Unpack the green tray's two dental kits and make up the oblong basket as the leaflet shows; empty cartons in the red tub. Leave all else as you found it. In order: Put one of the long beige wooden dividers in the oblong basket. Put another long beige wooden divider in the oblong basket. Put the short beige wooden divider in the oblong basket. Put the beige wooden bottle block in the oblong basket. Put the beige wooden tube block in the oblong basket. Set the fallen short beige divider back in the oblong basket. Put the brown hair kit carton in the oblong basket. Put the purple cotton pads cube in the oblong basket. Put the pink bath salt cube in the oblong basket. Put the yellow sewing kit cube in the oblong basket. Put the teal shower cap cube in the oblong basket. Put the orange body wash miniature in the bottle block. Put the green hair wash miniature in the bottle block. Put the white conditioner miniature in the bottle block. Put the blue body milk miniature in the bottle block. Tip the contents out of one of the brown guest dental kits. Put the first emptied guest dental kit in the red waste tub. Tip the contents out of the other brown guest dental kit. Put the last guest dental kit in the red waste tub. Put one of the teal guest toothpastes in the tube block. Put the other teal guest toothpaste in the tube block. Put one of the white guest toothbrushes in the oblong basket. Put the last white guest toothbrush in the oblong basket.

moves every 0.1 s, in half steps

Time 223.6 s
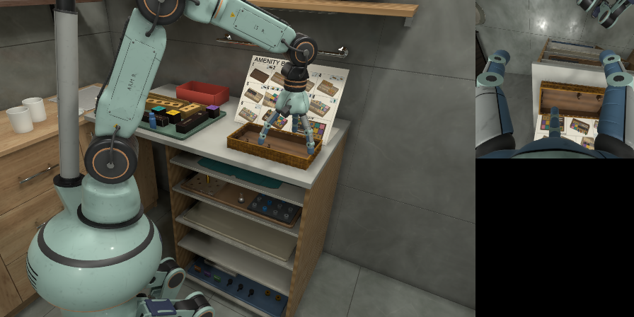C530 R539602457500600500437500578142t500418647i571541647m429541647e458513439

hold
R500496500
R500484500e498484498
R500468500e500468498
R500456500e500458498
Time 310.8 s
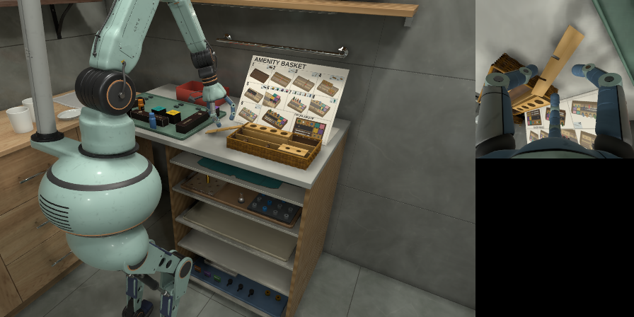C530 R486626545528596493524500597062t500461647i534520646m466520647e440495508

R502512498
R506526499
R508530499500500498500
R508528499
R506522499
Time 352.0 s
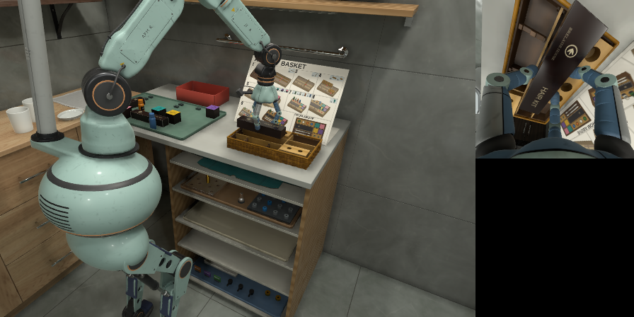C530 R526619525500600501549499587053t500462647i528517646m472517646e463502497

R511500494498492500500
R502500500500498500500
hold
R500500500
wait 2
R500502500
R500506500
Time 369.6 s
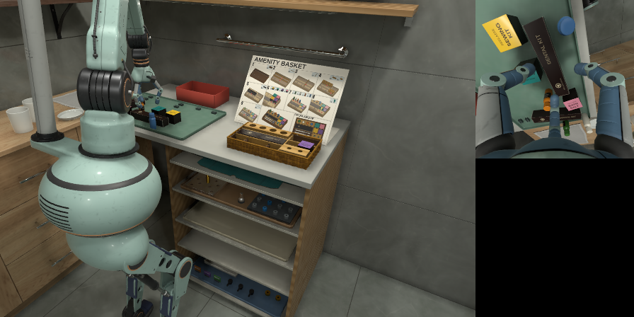C530 R402617570501600499404501472070t500457646i538522647m463521646e412491511

R412498537502412502500
R416500536502416502500
R422500533500424502500
R433500529500436502500
R450500521502450502500
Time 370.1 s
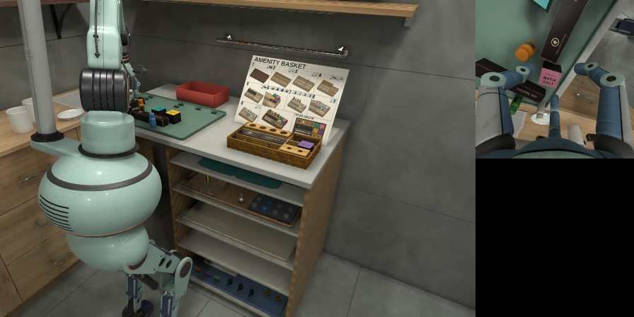C530 R380617579501600499449500414070t500457646i538522647m463521646e403497519

R468500513502466502500
R483498508500484500500
R495500503500496500500
R500500500
hold
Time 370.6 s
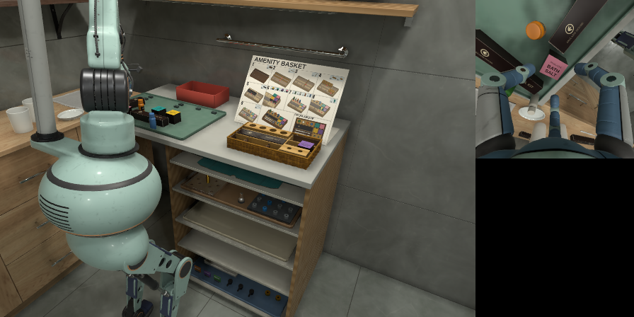C530 R376616581500600500463500407070t500457646i538522647m463521646e401498520

hold
hold
R500520500
R500538500
R500546500
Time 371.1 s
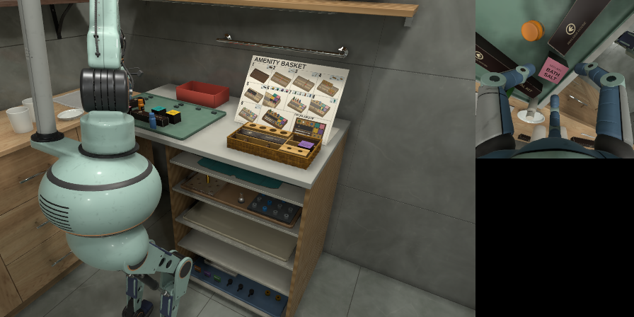C530 R376622581500600500463500407070t500457646i538522647m463521646e400500522

R500548500
R500542500
R502532500
R502516500
R500504500
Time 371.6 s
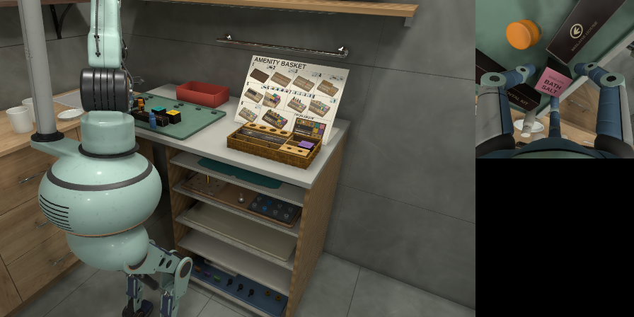C530 R376630581500600500463500407070t500457646i538522647m463521646e399504527

hold
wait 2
Rt500511501i489494500m510494501
hold
Rt500512500i489494500m510494500
Rt500510500i492495500
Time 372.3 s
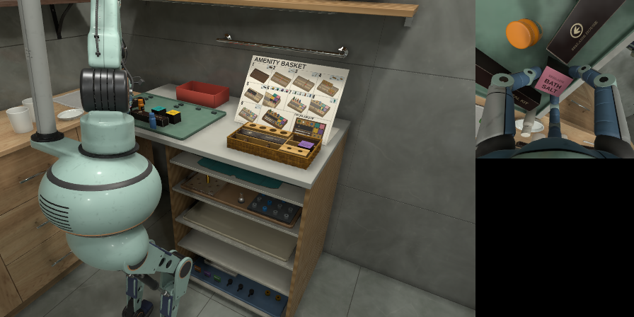C530 R376630581500600500463500407050t500468647i529516647m471516647e399504527

Rt500502499i496498498m505498498
Rt500504498i493496497m508496497
hold
Ri493497497
R500500500m507497498
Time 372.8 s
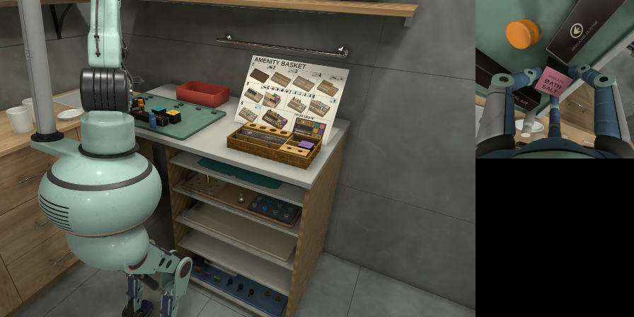C530 R376630581500600500463500407048t500468647i528516646m472516647e399504527

Ri493498498
hold
R500488500
R502468498500502500500
R513442496500512500500
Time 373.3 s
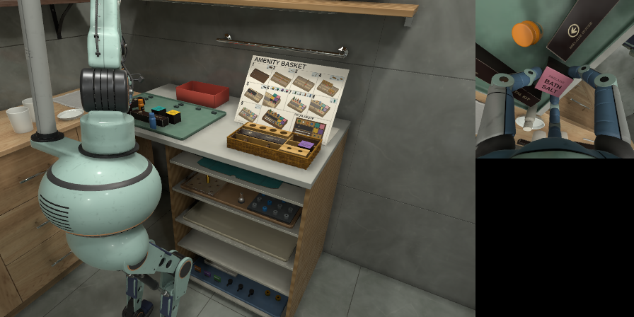C530 R376625581500600500461500408048t500469647i528516646m471516647e399502525

R528418490500526500500
R553422482500550500500
R581452472500576500500
R598476466498592500500
R602486465498598500500
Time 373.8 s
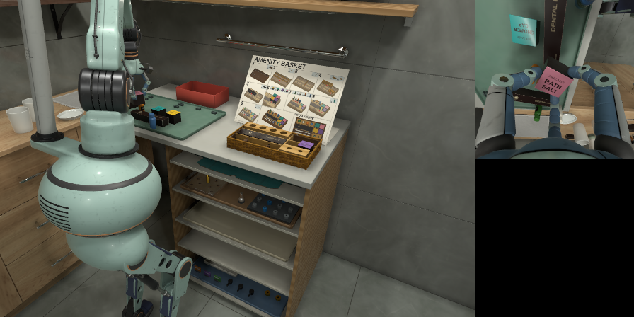C530 R396611574500600500414500449048t500469647i528516646m471516647e409492512

R600492464498596498500
R602496465498596498500
R600498464500596498500
R600500464500596498500
R600500464498596498500
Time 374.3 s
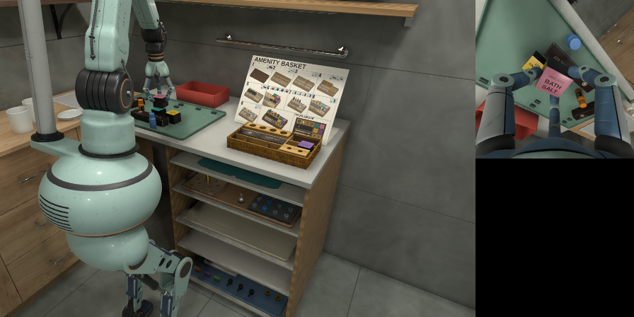C530 R424610565500600500408500538048t500469647i528516646m471516647e419487503

R604498465498598498500
R600498464498594498500
R602500465500596498500
R602500465500596498500
R600498464498596498500
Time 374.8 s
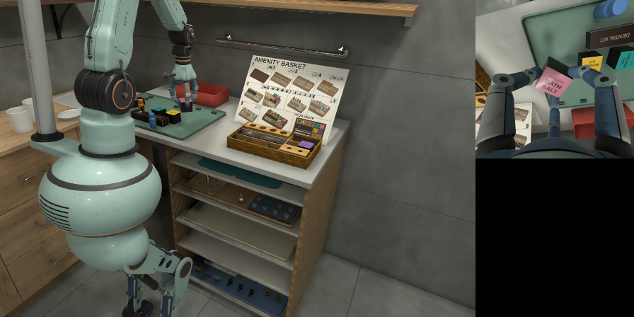C530 R452610555500600500475500597048t500469647i528516646m471516647e426486498

R603498463498598498500
R602500465500596498500
R604500465500598498500
R602500465498596498500
R602500465498596498500
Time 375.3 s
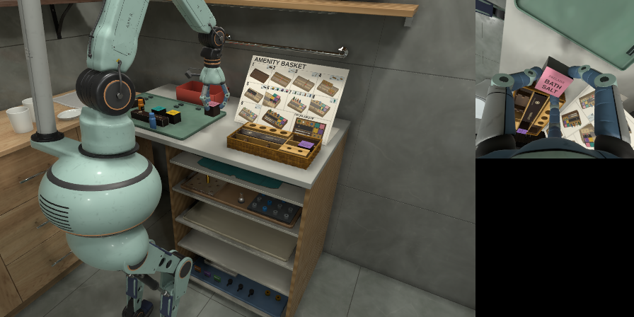C530 R480610545500600500562500578048t500469647i528516646m471516647e436488497

R602500465498598498500
R600498466499596496500
R600500466501596496500
R600500466500594498500
R602500465500594498500
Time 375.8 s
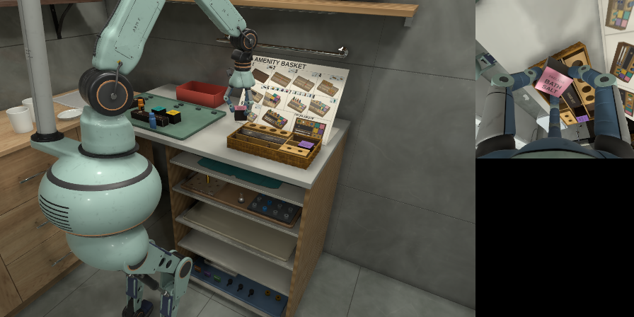C530 R508610535500600500600500498048t500469647i528516646m471516647e449494497

R602500465500596498500
R598498464500596498500i492499498
R600498464498596498500
R604500465499598496500
R604500465501598496500
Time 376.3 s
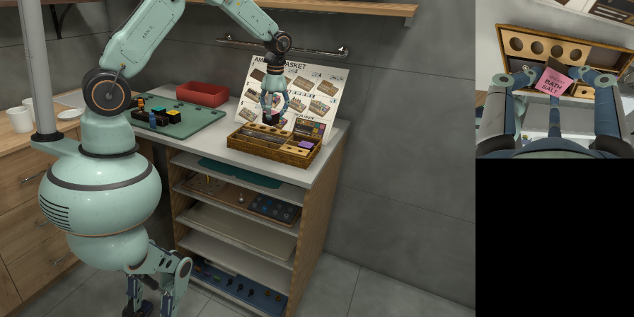C530 R536610525501600499559499419049t500469646i528517646m471516647e465503496

R602500465500598498500
R600500464500596498500
R602500465501596496500
R598502466501592496500i493497498m508498498
R590508469500586498500
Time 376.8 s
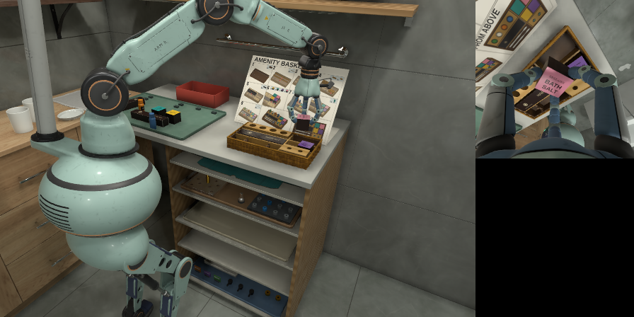C530 R563610515501600499473500404048t500469646i528517646m471516647e482519492

R566520477500564498500
R534536487500534498500
R510532498
R500514500
hold
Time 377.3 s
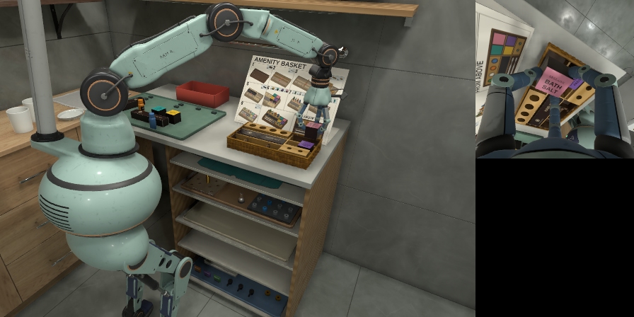C530 R570616513501600499452500413048t500469646i528517646m471517647e489529491

hold
hold
R500500502
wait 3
R500502500
R502506502
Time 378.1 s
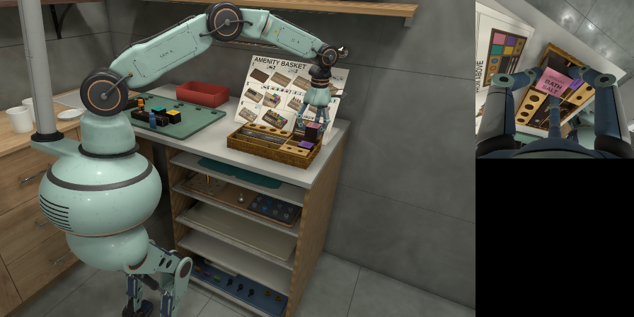C530 R570616513501600499452500412048t500469646i528517646m471517647e489529491

R502510502
R502510502500500502500
R500510502
R500508500
R500508500
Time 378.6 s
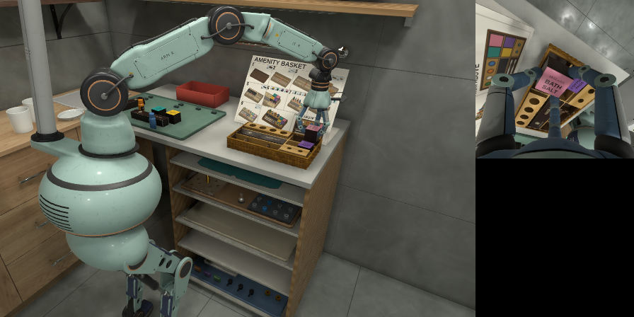C530 R570619513500600499452499412048t500469646i528517646m471517647e490531491

R500510500
R500510500
R500510500
R500510500
R498510500
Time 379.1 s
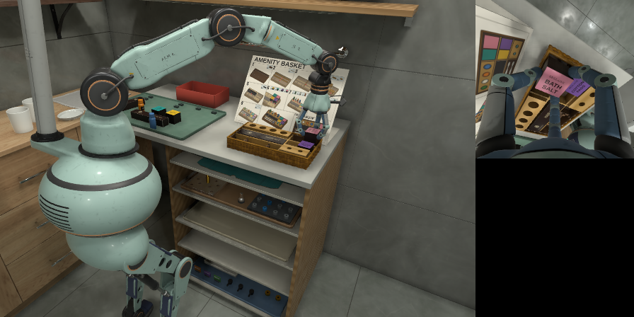C530 R570622513500600499452499412048t500469646i528517646m471517647e491533491

R498508502
R500508502
R500512502
R500512502
R500498500t500502499i493497498
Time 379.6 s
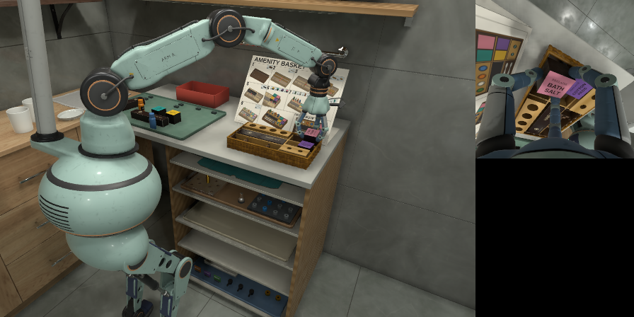C530 R570624513500600499452500412048t500470646i528518646m472518647e491533492

Ri493497498
R502496502i492497498m508497497
hold
Rm508497498
R500500500
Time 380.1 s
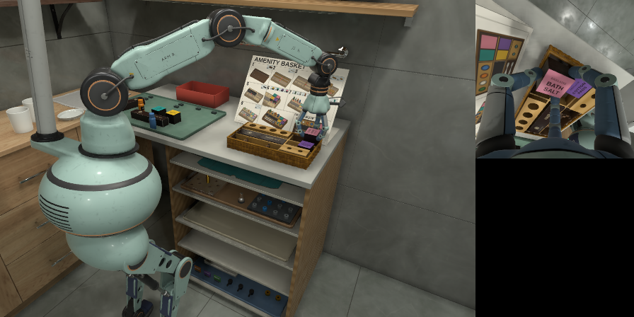C530 R570623514500600499452499412048t500470646i529517646m472517646e491533492

R502500502498500502500i492498498
R503498505487500506500
R503498505480500509500
R504502501487500506500
R502504500i491497498
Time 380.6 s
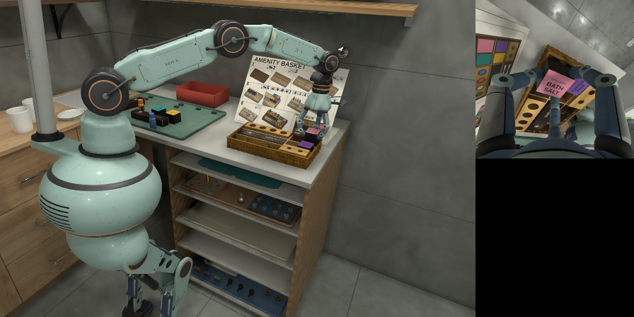C530 R571623514495599489452488413048t500470646i528517646m472517646e493541494

R498504498t500501500
Ri492497498
R500504500i492498498
hold
R500506502
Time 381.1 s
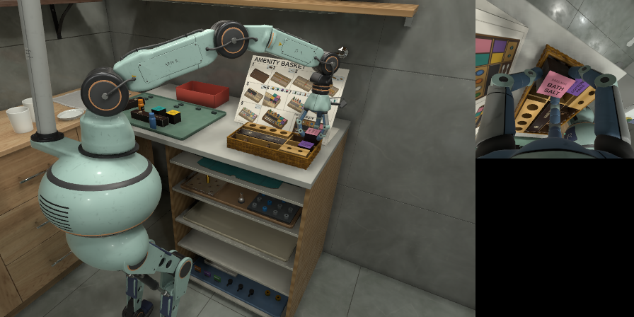C530 R571623514495599489452488413048t500470646i528517646m472517646e493541494

R499508504m508498498
R499510504
R500498502i492497498
hold
Ri492496498m508497498
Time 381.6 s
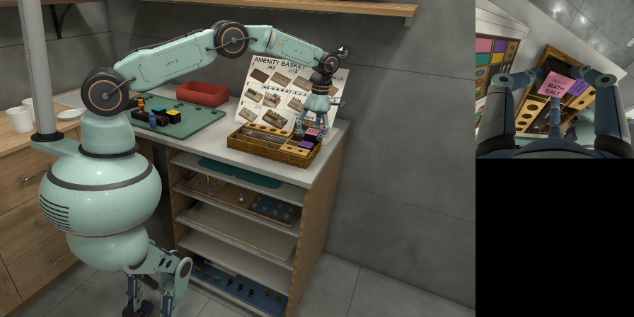C530 R570624514495599489452488413049t500470646i529518646m472517646e493541494

Ri491496498
hold
Ri492497498
R502500502496500501500i492498498
R503498505485500506500
R501500504485502508500
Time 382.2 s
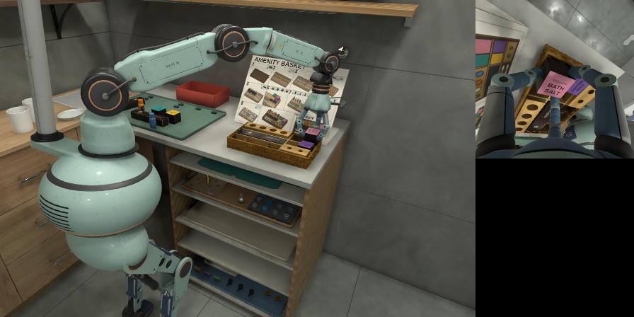C530 R571623514494599484453483414049t500469646i529517646m472517646e494546496

R500502502492502503500
R498502500
R501504496
hold
R500504500i491497498
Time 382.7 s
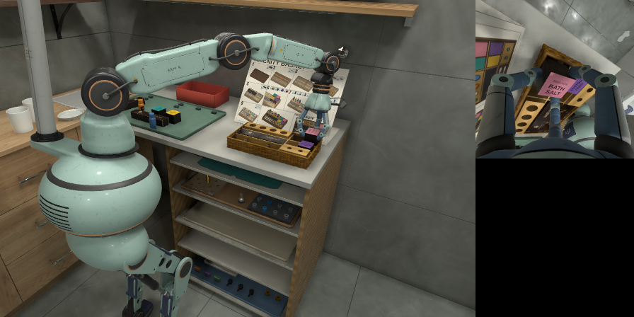C530 R571624514492598481452480415049t500469646i529517646m472517646e495550496

R500504502
R499508504i492497498
R500500500m507497498
hold
Ri491497497
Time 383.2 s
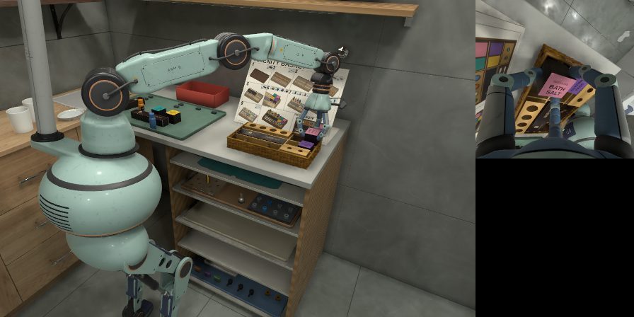C530 R571624514492598481452480415049t500469646i529517647m472517646e495550496

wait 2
Ri492498498
hold
Rt500501500i496499499m504499499
Rt500499500i501500500m499500500
Rt500498500i502501500m498501500
Rt500495500i503502500m496502500
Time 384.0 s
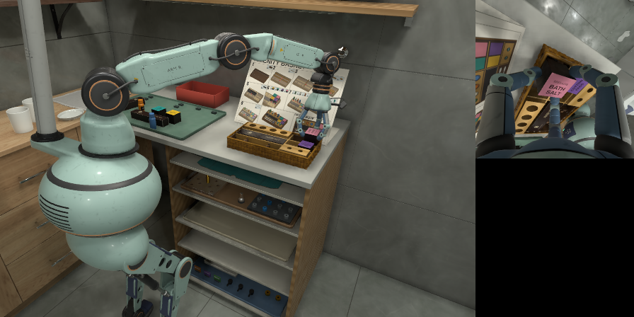C530 R571624514492598481452480415052t500467646i530518646m470517647e495550496

Rt500494500i504503500m496503500
Rt500495500m497502500
Ri502501500
hold
hold
R499484496511500494500t500497500i502500500m498501500
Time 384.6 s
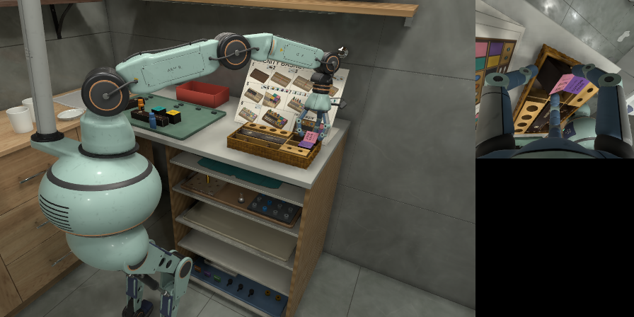C530 R571624514492598481452479415062t500462646i534520646m467520647e495550496

R495468491526498488500
R490468484541498480500
R489482480552498475500
R489490476559498472500
R489498476559498470500
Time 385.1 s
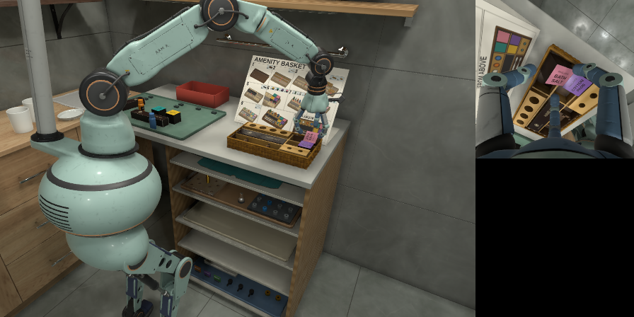C530 R569619512508599514453517413066t500459646i535520646m465520647e485520485

R491502478548500473500
R494506483533500481500
R499506492520500489500
R502502498508500497500
hold
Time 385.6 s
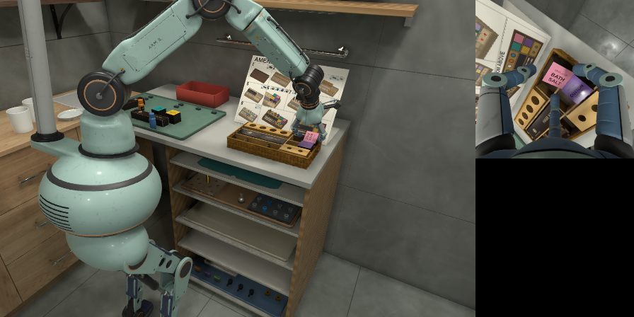C530 R568619509525586545460552424066t500459646i535520646m465521647e483514478

R500500500
hold
hold
R503514508502500498500
R508526515
R508528515
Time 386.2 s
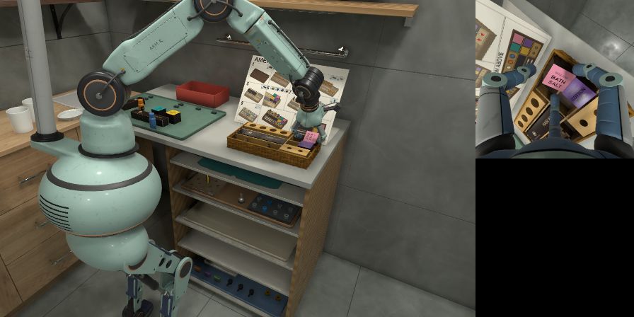C530 R569622510525585546460553425066t500459646i535520646m465521647e484516478

R506522511
hold
R500506502i501502501
hold
R500504502i501503501
Rt500505500i495500501m505497500
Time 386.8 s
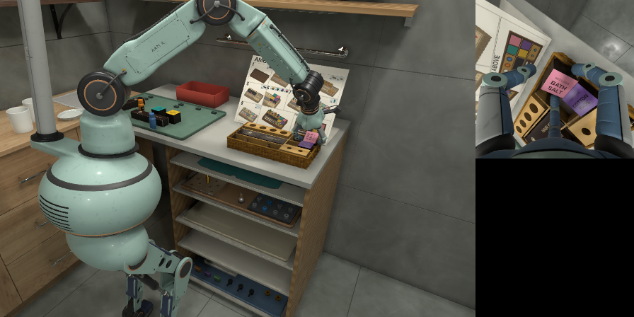C530 R570624512526585546460553425065t500459646i535518646m465521647e485518479

Rt500511500i490496501m510494500
Rt500511500m510494500
Rt500511500i489495500m510494500
Rt500511501i500501500m499500500
Rt500511500m499501499
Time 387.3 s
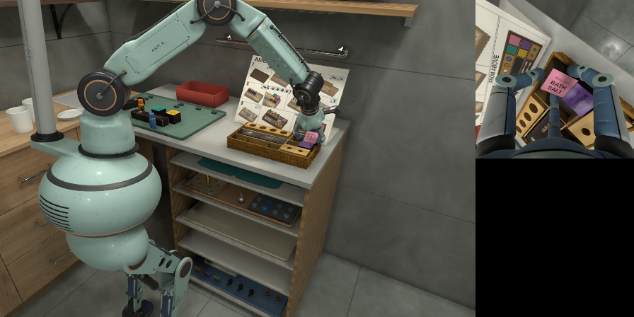C530 R569625512525585546460553425044t500474647i529514648m471516648e485518479

Rt500500499i494499498m506497498
Rt500499498i489496497m512494497
Rt500499498i489495497
Rt500501499
hold
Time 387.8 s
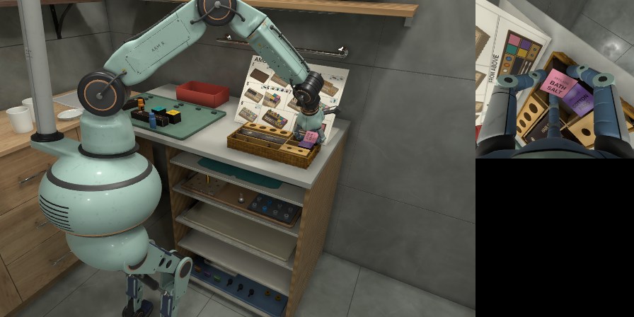C530 R569625512525585546460553425042t500477645i528514647m472514647e485518479

hold
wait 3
R500490500
R500478498
R500468500
R500460500
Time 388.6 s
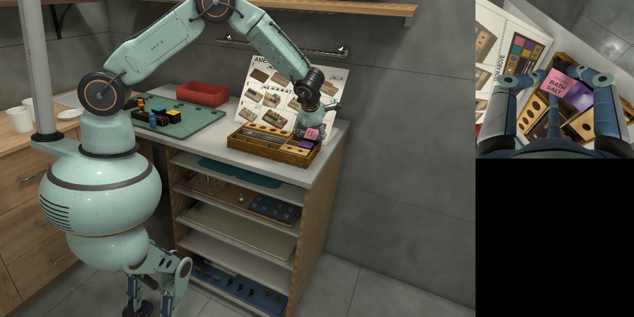C530 R569621512525585546460553425041t500476645i528513647m472514647e484516479

R500460500
R502466500
R502480500
R500494500
hold
hold
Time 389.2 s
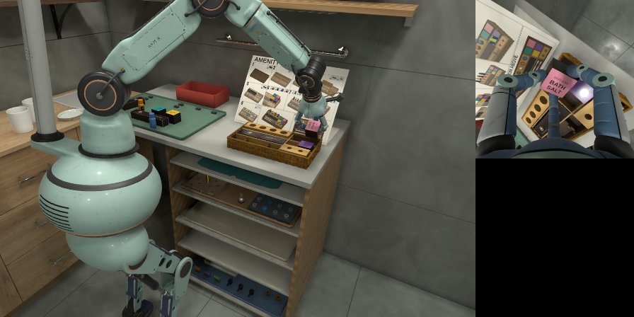C530 R570614512525585546460553425041t500476645i528513647m472514647e481513479

hold
R501502504491500505500m511497497
R503502507482500510500
R503502507480500511500
R503502507478500513500
